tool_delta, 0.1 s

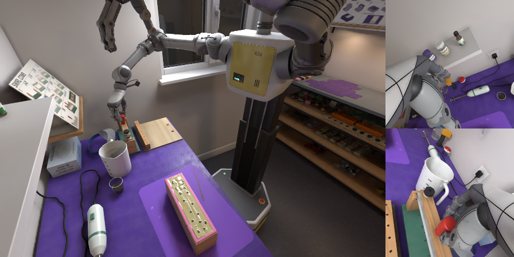R -394 517 842, 0 100 -1, -31 -1 -95, 24, tips 15 31 134, 26 71 135, 7 71 135, -11 47 60. L -149 81 493, 0 100 0, 74 0 67, 104, tips 9 10 133, 25 -112 135, 6 -113 135, -11 -113 131. Base. Camera 687, -1 58 82, 100 1 0

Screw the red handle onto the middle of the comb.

R500500500500500500485t499515495i499492498m500494498r500499500 L501500500500500500500 B500500500
